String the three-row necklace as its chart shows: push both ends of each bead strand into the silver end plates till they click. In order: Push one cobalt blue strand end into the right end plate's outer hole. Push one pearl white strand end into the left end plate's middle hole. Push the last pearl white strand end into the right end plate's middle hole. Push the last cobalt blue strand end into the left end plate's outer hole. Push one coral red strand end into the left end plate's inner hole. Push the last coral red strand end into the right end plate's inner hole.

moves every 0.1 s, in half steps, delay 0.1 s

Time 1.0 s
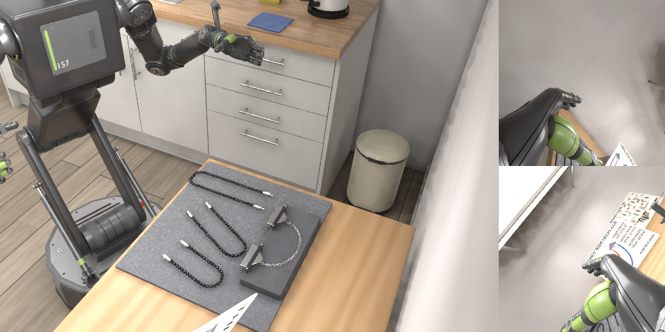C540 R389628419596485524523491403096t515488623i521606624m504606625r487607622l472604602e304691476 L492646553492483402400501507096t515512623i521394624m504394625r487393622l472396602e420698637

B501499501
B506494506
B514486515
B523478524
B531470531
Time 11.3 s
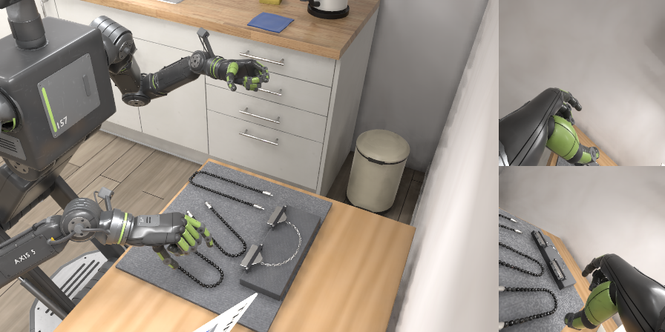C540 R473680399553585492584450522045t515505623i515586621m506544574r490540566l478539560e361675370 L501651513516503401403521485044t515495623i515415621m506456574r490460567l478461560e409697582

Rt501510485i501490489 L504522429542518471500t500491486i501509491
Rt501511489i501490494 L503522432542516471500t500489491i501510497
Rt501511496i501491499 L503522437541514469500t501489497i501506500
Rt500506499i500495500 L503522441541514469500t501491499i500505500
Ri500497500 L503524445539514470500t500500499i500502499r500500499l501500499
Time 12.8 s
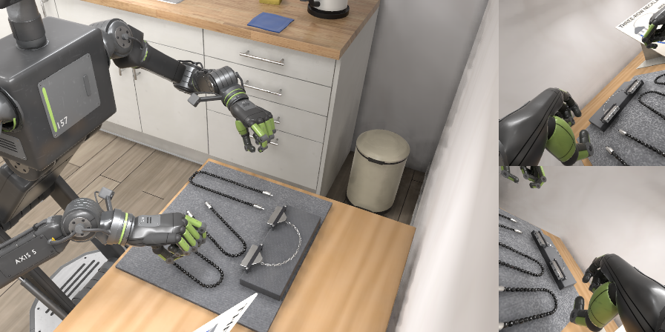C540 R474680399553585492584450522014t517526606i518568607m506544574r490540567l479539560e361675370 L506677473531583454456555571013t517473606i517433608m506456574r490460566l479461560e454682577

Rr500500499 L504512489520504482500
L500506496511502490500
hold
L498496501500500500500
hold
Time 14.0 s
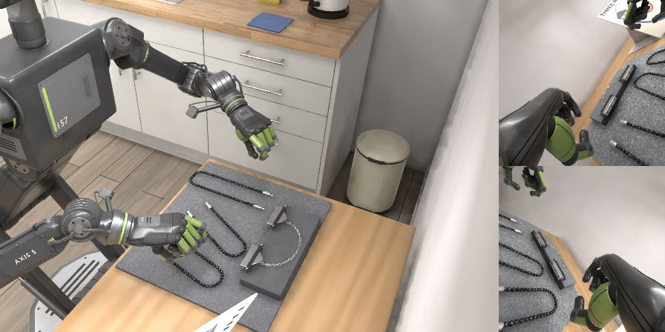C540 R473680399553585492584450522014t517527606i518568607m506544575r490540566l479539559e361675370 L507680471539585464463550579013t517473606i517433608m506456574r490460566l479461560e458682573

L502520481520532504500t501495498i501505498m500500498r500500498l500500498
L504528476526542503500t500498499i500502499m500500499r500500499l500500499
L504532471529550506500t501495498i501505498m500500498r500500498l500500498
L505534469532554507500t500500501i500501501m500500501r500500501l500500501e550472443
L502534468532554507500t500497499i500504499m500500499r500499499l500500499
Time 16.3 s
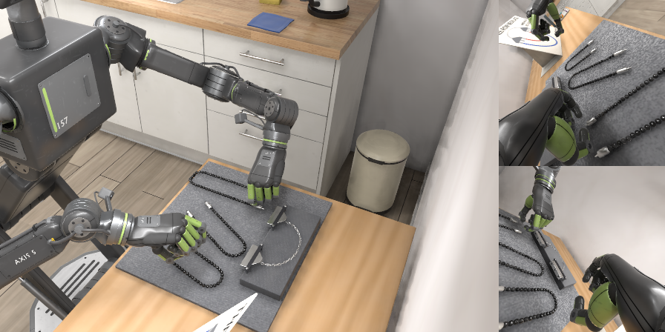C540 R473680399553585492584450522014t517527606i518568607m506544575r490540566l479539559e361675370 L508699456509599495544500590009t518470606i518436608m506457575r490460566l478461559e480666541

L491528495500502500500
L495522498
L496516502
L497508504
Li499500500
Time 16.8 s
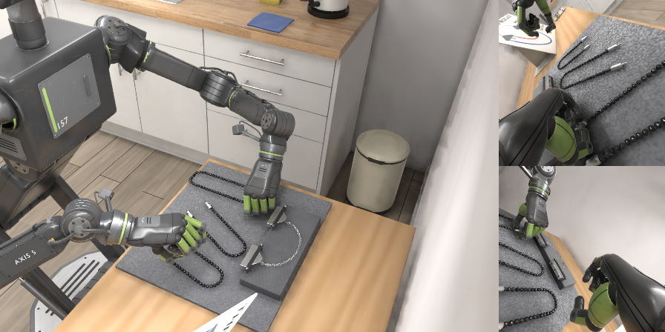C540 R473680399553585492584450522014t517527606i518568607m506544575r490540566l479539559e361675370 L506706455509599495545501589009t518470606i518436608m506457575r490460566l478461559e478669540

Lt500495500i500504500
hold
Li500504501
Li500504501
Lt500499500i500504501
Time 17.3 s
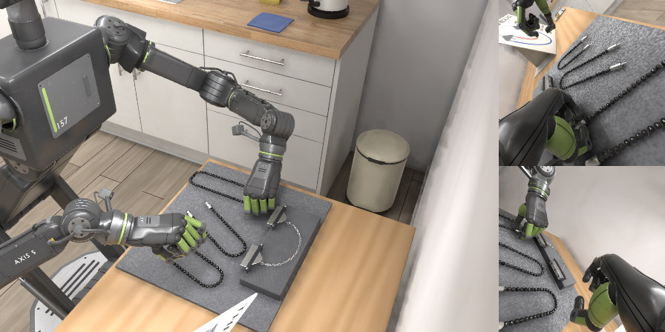C540 R473680399553585492584450522014t517527606i518568607m506544575r490540566l479539559e361675370 L506706455509599495545501589003t518466606i518440607m506457575r490460566l478461559e478669540

Lt500498500i500504500
Lt500502500i501505500
L500504504t500499499i500502499m500500499
Lt501492495i501507496m500500497r500499498l501500498
Lt502486492i502510493r500500497
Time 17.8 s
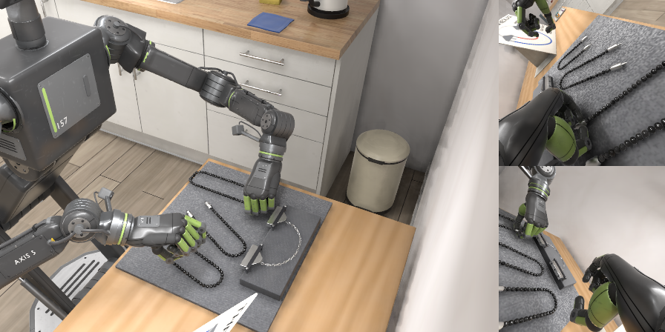C540 R473680399553585492584450522014t517527606i518568607m506544575r490540566l479539559e361675370 L506706454509599495545501589001t517466606i519444607m506457574r490460566l478461559e478669540

Lt502486492i502511493m500500497l501499497
Li503513493m500500497r500500497
Lt501487494m500500497r500500497l501500498
Lm500500497l500500498
Lt502487494m500500497r499500497l500500498
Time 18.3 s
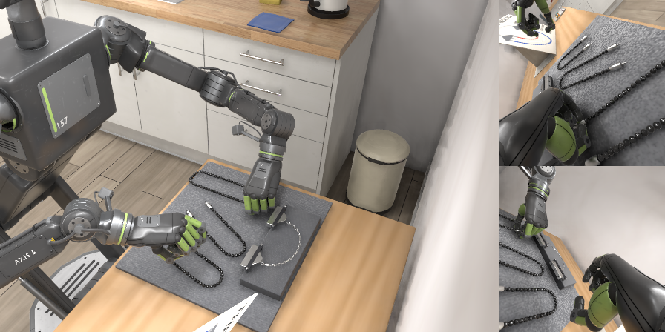C540 R473680399553585492584450522014t517527606i518568607m506544575r490540566l479539559e361675370 L506706455509599495545501589000t517463605i519444607m507456569r491460561l479460555e478669541

R498498496500498500500t500501500i500499500 L499498503
R495500485503492501500t500504499i500497499m500500498r500500499l500500499 L499488503m500500497r500499497l500499498
R492500475505490502500t500501500i500499500m500500499r500500501l499500500 L494472505498498501500
R491500471505490502500t500504499i500496499m500500499r500500499l500500499 L478450510491496504500
R491498476503490501500t500499500i500499500m500500501r500500501l500500501 L463436520483494506500m500499498r500499499l500499499
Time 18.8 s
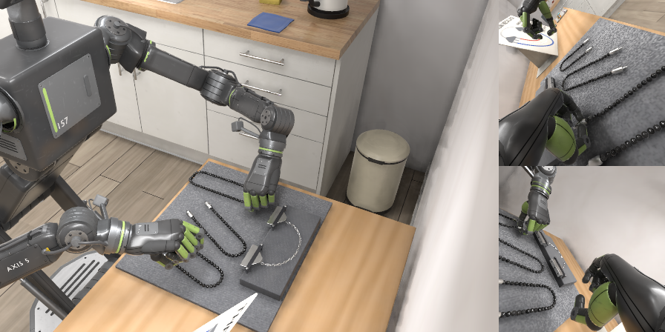C540 R473680395552585497583450525011t517529606i518566607m506544573r490540566l478539559e358670368 L505703455508599494544502590000t517463605i519444607m507456565r490459557l479459552e479669541

R494496487t501504499i501496499m500500499r500500498l501500499 L448430527477490509500
Rt500499500i500500501m500500501r500500501l500500501 L443426529474488510500
Rt500503499i500496499m500500499r500500499l500500499 L441426530472490511500r499499499l500500499
Rt500498501i500501501m500500501r500500501l500500501 L440426528473490513500
Ri500501501 L441426526473490513500
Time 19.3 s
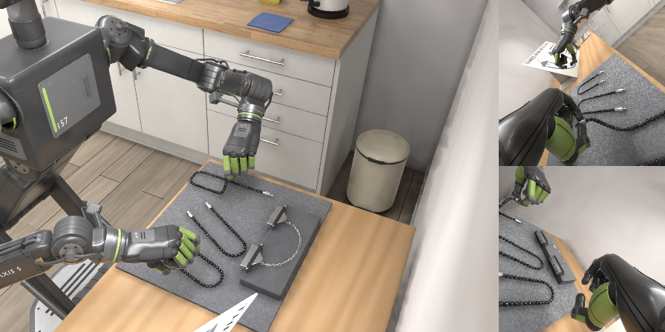C540 R472680392552585500582450528007t517531605i518562607m506543573r490540565l479539559e355666366 L491683461501596472535526590000t517463605i519444607m507455563r490458556l478458551e475670557

Rt500498501 L442424523476490509500
L442422519479492508500
L442420514484496508500e498482528
L446418508489498505500
L450416502495498503500
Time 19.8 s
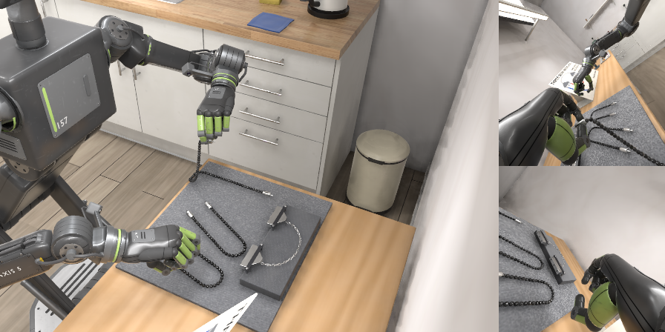C540 R472680392552585499582450528009t517529606i518564608m506543574r490540566l479539560e356666366 L475661465497589454525545586000t517463605i519444607m507455563r490458556l478458551e470669569

L450414497
L449412495
L448414494498500501500
L448414494
L451416495
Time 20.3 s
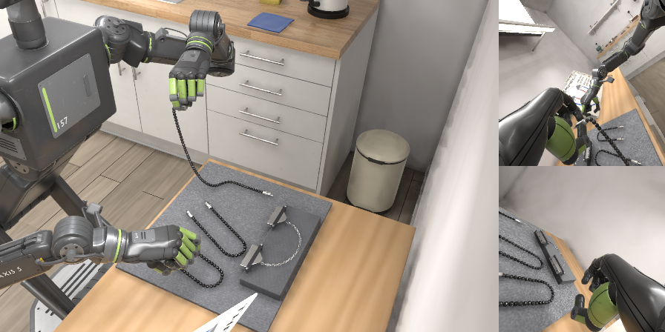C540 R472680392552585499582450527009t517529606i518564608m506543574r490540566l479539560e356666366 L462638464497588452524547585000t517463605i519444608m507455563r490458556l478458551e478658563

L454428491
L460450486
L466476479
L473506471
L481532460
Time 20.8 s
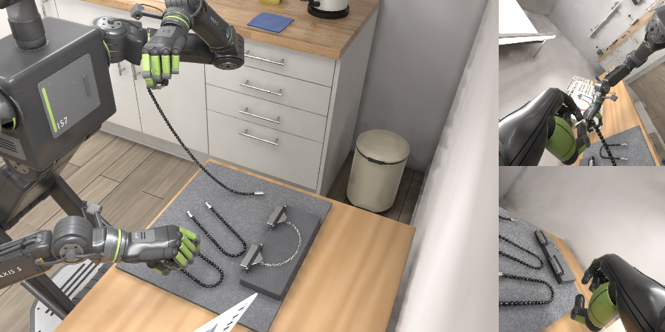C540 R472680392552585499582450528009t517529606i518564608m506543574r490540566l479539560e356666366 L451625459497588453524547585000t517463605i519444608m507455563r490458556l478458551e485645552

L489558454
L496572451
L504576452498502501500
L513576452
L523574451500502500500
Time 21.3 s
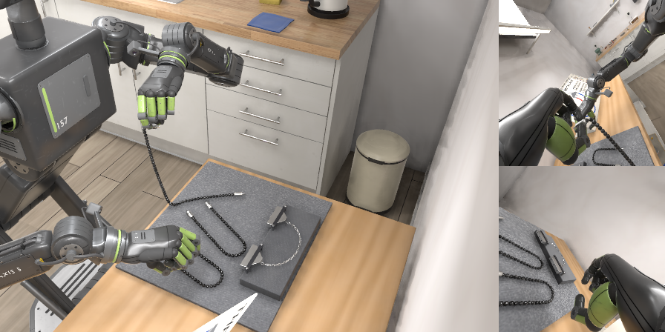C540 R472680392552585499582450527009t517529606i518564608m506543574r490540566l479539560e356666366 L450643446496588452524547585000t517463605i519444608m507455563r490458556l478458551e484655545

L535572452500504500500t503488494i503514491r500499500
L542570453499504498500
L549568454499504498500
L549566454500506500500
L550566456500506500500
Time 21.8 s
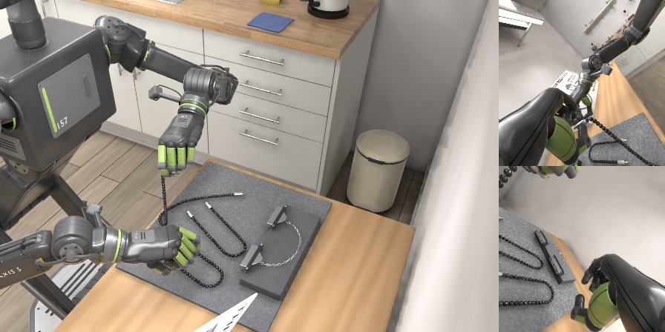C540 R472680392552585499582450527009t517529606i518564608m506543574r490540566l479539560e356666366 L461663432494588453528547584000t518464606i519444608m507455563r490457556l478459551e480667540

L553566457498506501500
L554568459496506502500
L553570463497508504500
L553572468496510506500
L555570472494512507500
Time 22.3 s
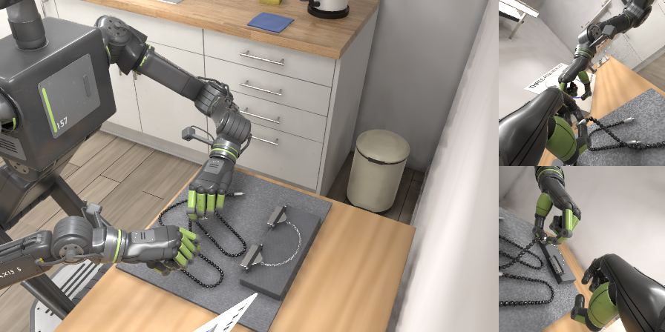C540 R472680392552585499582450527009t517529606i518564608m506543574r490540566l479539560e355666366 L475683420487587452533549581000t519464606i519445607m507455563r490457556l478459551e476674532

L556570473495512509500
L554564474495510509500
L545550479495508504500
L533530486498504501500
L523514491
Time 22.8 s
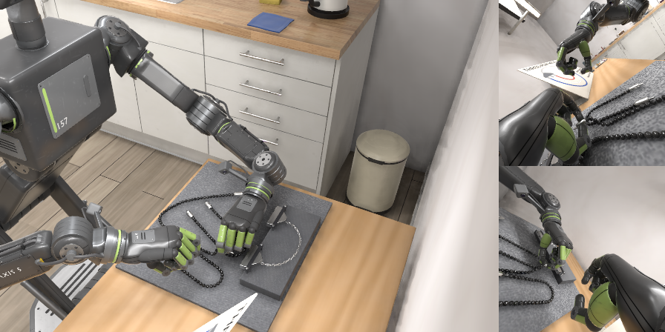C540 R472680392552585499582450527009t517529606i518564608m506543574r490540566l479539560e355666366 L489699412476583450536555575000t519464606i519445607m507455563r490457556l478459551e472676517

hold
hold
L500498504
hold
hold
R499498503
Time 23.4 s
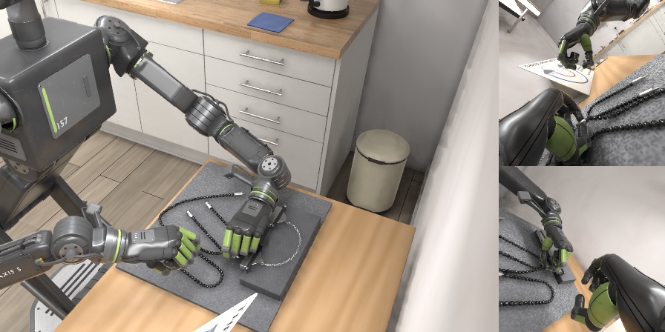C540 R472680392552585499582450527009t517529606i518564608m506543574r490540566l479539560e355666366 L491701411477584450536555575000t519464606i519445607m507455563r490457556l478459551e471674513

R498498505
L500496504
hold
R499496503
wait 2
L497498495
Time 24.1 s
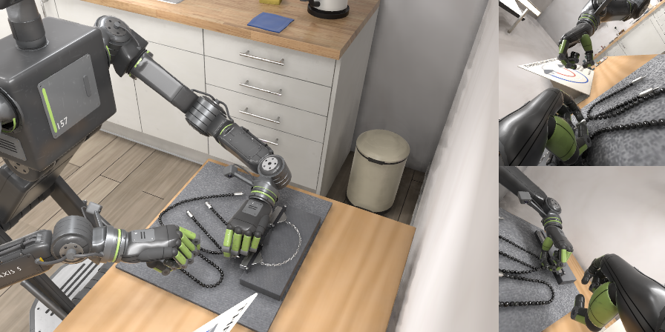C540 R472680392552585499582450527009t517529606i518564608m506543574r490540566l479539560e355666366 L491701412477584450536555575000t519464606i519445607m507455563r490457556l478459551e471674513

L496498486499502498500
L498496487
L500496491t501485492i503514491
L505496496
L507496497
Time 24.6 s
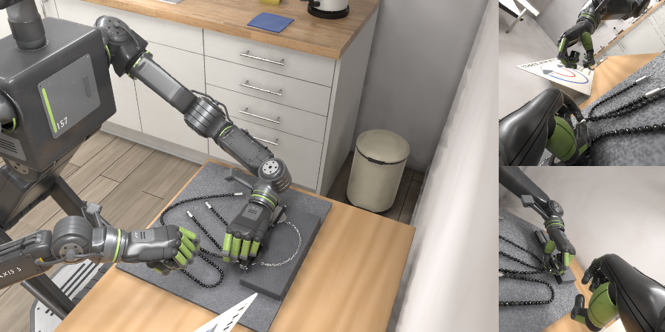C540 R472680392552585499582450527009t517529606i518564608m506543574r490540566l479539560e355666366 L491701408477584450537555575000t518463606i519444608m507455563r490457556l478459551e471673510

L508496498
L508498498
hold
L504496503
L504496503
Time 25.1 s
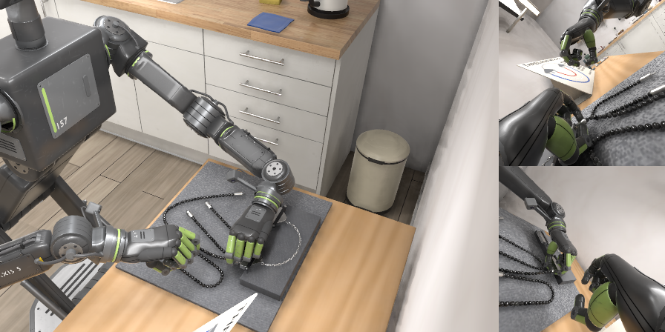C540 R472680392552585499582450527009t517529606i518564608m506543574r490540566l479539560e355666366 L493700407477584450538555575000t519463606i519444608m507455563r490457556l478459551e471671507

hold
hold
L504498503
L506498504t501483490i504516489
L508498503i504517489
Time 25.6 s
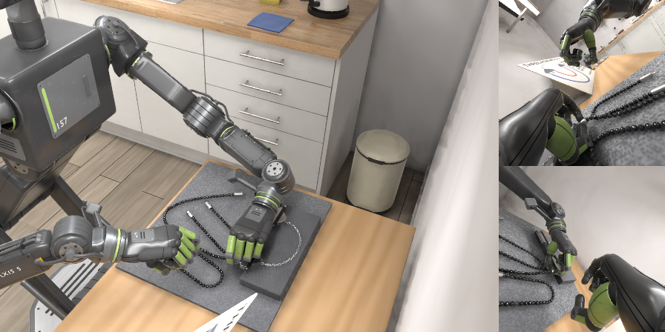C540 R472680392552585499582450527009t517529606i518564608m506543574r490540566l479539560e356666366 L493700407477584450538555575000t519463606i519444608m507455563r490457556l478459551e471671507

L511498504t501482489
L512498503i504517488
L514498502
L514498502
L515498504
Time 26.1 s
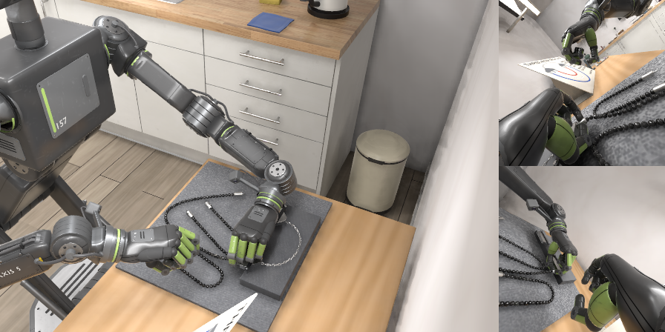C540 R471680392552585499582450527009t517529606i518564608m506543574r490540566l479539560e356666366 L494701407477584450538555575000t519462606i519444608m507455563r490457556l478459551e471669505

L515498504
L516498506
hold
hold
L504500505
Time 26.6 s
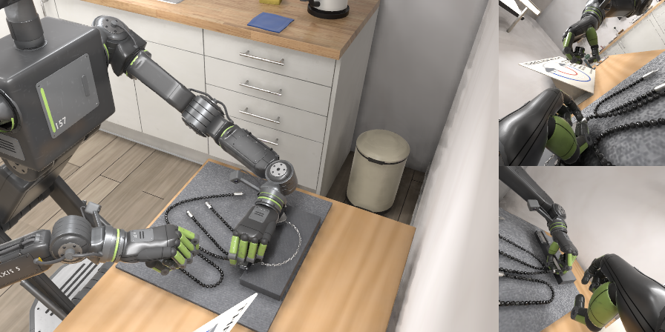C540 R471680392552585499582450527009t517529606i518564608m506543574r490540566l479539560e356666366 L494700407477584451538555575000t520462606i519444608m507455563r490457556l478459551e471669504

L497500504t499487492i503514491
L495500504t500495498i501505498
Lt501501500i500499500
Lt501503500i500497500
Lt500505500i499495500
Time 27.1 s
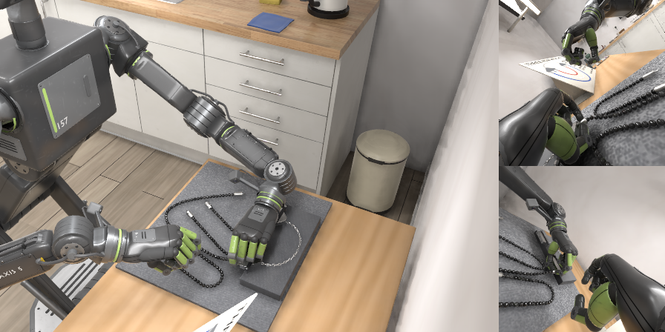C540 R472680392552585500582450528009t517529606i518564608m506543574r490540566l479539560e356666366 L494700407477584450537555575000t520463606i518442609m507455563r490457556l478459551e471670506

Lt499507501i499494499m500501505r500502503l500501504
Lt497507501m500502507r500501503l500501503
Lt497506501i500498500m500501507r500502506l501502506
L500498504t497505500m500500506r500500504l501500503
L502492508r500500504l500500503
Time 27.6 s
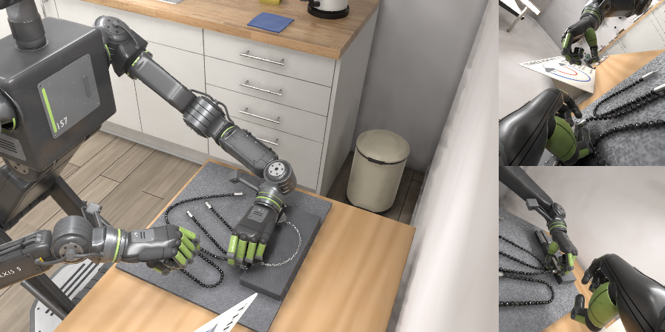C540 R472680392552585499582450527009t517529606i518564608m506543574r490540566l479539560e356666366 L494700407477584450537554575009t518471607i518436608m507457570r490459561l478461556e471670506

L504482514t498503500m500499503r500500502l500500502
L503470521r500500502
L499464527502496499500t499500500i500500499r500501503l501501502
L492470530508482498500t500498499i500502498m500500499r500501501l501500501
L489480532516466497500t501495499i501504498m500500497r500500497l501500498e516512581
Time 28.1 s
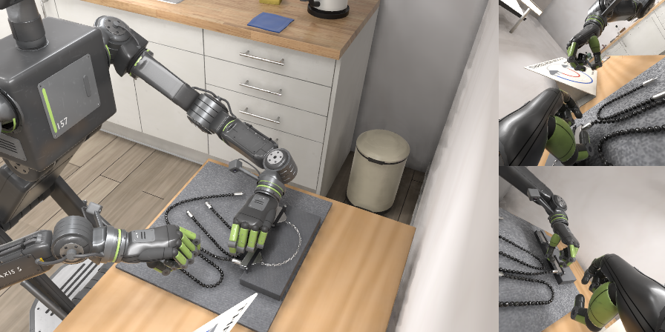C540 R472680392552585500582450528009t517529606i518564608m506543574r490540566l479539560e356666366 L495695411480585451535553577012t517473606i518436608m507456574r490459566l479461559e473671512

L483486530520456495500t501500500i500500501m499500500r500500501l500500501
L478492528522452494500t501499501i500498501r500500502l500500501e510504562
L477494526522448496500i499497501m500500502r500500502e501508539
L479494526522446496500t500499500e499506521
L482496526521444497500e495508503
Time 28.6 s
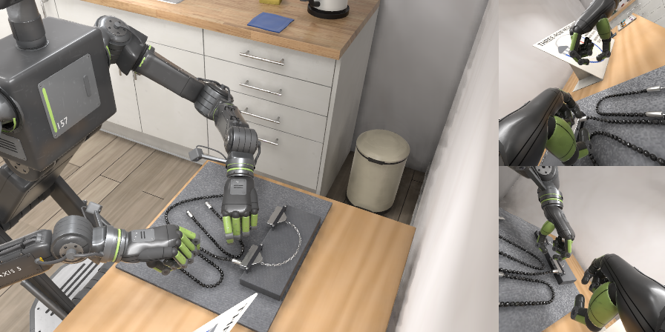C540 R472680392552585500582450527009t517529606i518564608m506543574r490540566l479539560e355666366 L491693419502594466499534594009t518471607i518436608m506456574r490460566l479461560e476673530

L482500528521440499500
L483498530518438500500
L483500530516438501500
L482502531512438503500
L482504533511436504500e487506459
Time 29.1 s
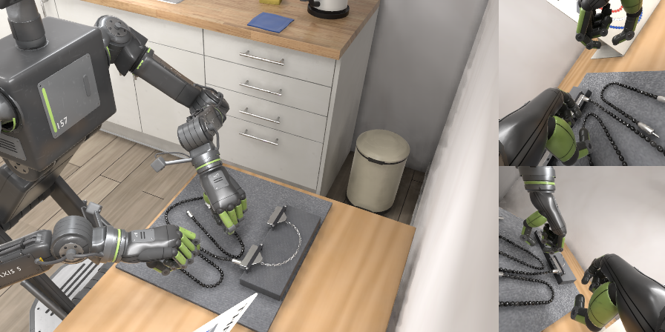C540 R472680392552585499582450527009t517529606i518564608m506543574r490540566l479539560e355666366 L486694428516598488448518583009t518470606i518436608m506456574r490460566l479461560e473677527

L483506535509436505500e489502459
L483506535507436506500e483506455
L483506535508436507500
L483506535506436508500e479506452
L478502519503452505500e524452466
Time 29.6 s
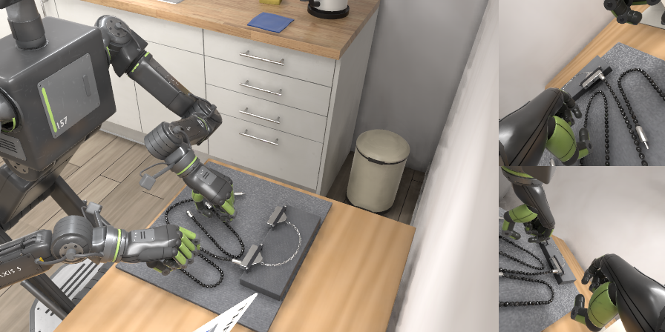C540 R472680392552585499582450528009t517529606i518564608m506543574r490540566l479539560e356666366 L482695437513599503409511540009t518470606i518436608m506456574r490460566l479461560e468680516

L486502513504468505500e574380487
L501502521504474505500e562390495
L501502521504478505500e526442494
L493500514503482505500e514456487
L494498512502482504500e515448486
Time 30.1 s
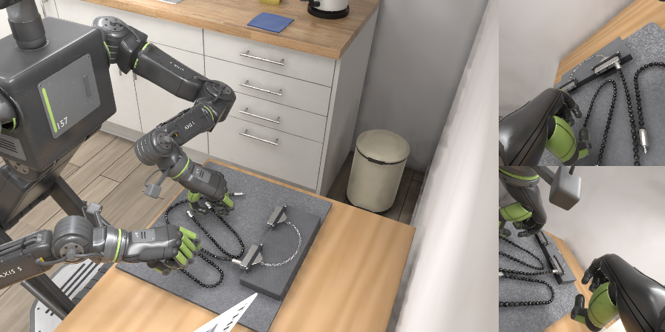C540 R472680392552585499582450528009t517529606i518564608m506543574r490540566l479539560e356666366 L479696442508599508401507513009t518470606i518436608m506456574r490460566l479461560e478662512

L494500512502478504500e513450485
L490502520500464504500e511432477
L486502531499448507500e507422472
L486502536500438509500e501430475
L484504536500436509500e499446479
